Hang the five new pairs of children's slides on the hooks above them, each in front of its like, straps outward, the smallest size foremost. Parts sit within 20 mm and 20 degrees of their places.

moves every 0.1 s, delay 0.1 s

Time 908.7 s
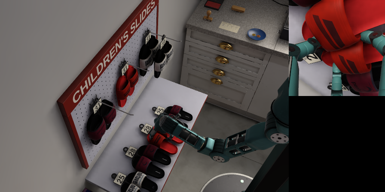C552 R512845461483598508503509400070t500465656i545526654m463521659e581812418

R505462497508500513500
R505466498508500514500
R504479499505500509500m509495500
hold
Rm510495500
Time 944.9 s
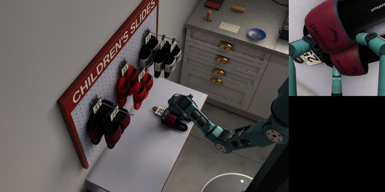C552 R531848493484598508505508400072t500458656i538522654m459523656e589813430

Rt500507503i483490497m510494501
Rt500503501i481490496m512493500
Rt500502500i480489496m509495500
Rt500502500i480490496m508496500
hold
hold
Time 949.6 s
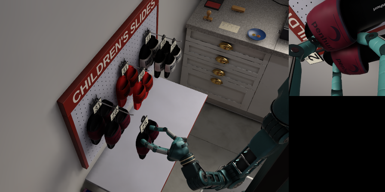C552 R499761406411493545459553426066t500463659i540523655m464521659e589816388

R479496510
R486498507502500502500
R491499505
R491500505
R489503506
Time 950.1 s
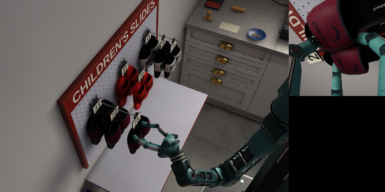C552 R490759410412486545455554429066t500463659i540523655m464521659e584814390

R485506507
R480506510501500502500
R476504512502500503500
R482505509501500503500
R492506505
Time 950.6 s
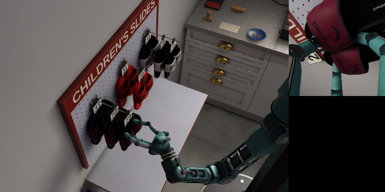C552 R481761414412483545453554430066t500463659i540523655m464521659e580812392

R499504501
hold
hold
hold
Rt500487498i506504500m490505500
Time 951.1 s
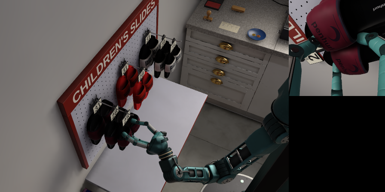C552 R480762415412482545453553430066t500463659i539523655m464521659e579812392

R500501500t500480498i519511499m483510499
Rt500486497i519511499m488507498
Rt500485496i517510498m492504497
Rt500489495i502501498m494503496
Rt500495497i495497499m496502497
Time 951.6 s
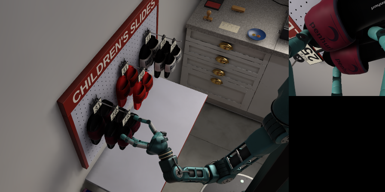C552 R480763415412482545453553430105t500443656i558534654m450529658e579812392

Rt500502498m499501497
Rt500505499m502499497
Rm503498498
Rt500502499i499499499m503498498
Rt500501500
Rt500501500
R501500500t500495500i502501500m495503500
R505500498t500489500i507504500m490506500
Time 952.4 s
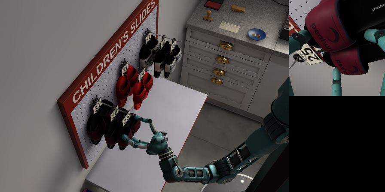C552 R480763415412482545453553430097t500444652i551530652m452528652e579812392

R511500494t500484500i511507500m486508500
R522500488
R533501483
R542503479
R544507478m499501500
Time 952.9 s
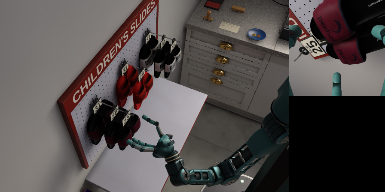C552 R488763411412482545453553429127t500428652i562536652m438536653e585815391

R538509481
R528509486
R514506493
hold
R500500500
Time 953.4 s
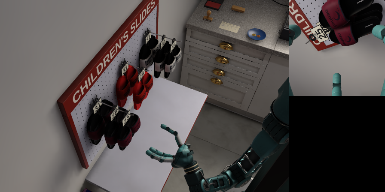C552 R505767402412482545453553430128t500427652i563536652m437536653e597819391

hold
hold
hold
hold
hold
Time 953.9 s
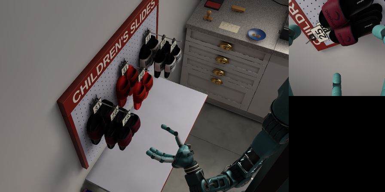C552 R505767402412482545453553430128t500427652i563536652m437536653e597819391

hold
hold
hold
hold
hold
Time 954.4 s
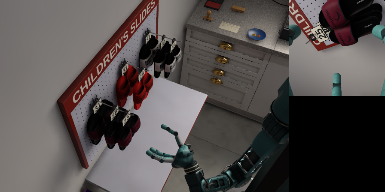C552 R505767402412482545453553430128t500427652i563536652m437536653e597819391

done
